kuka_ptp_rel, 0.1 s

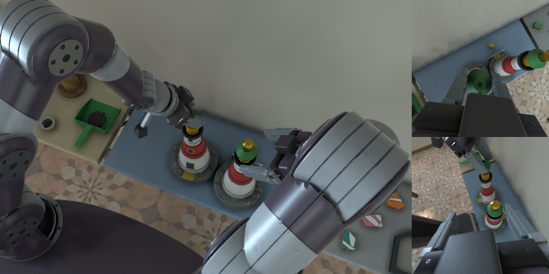R joints 24 20 16 118 -123 -57 30, 388 -163 363, 13 72 -69, 98 -18 -1, 92. L joints -17 24 19 119 -44 -16 25, 457 23 292, 41 -32 -85, -61 -79 0, 48. Torso joints 868. Base. Camera 34 -185 1098, 42 17 -89, 39 -92 0

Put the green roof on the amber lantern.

L: PTP_REL {A1 -0.02, A2 0.01, A3 0.17, A4 -0.08, A5 0.26, A6 -0.06, A7 -0.25}
L: GRIP(36.1)
